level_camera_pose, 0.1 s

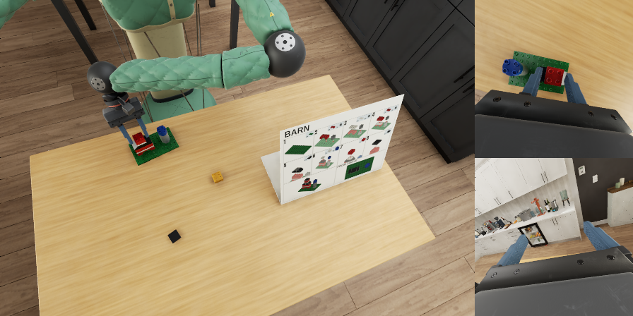R -387 180 214, 52 7 -85, -85 14 -51, 110. L -288 760 406, 25 87 -42, -86 0 -51, 44. Camera 857, 6 91 40, 100 -6 0
R403545304552507415415514449110 L428690352525587458414500449044

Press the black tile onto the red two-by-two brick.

L428690351525587458414500449044
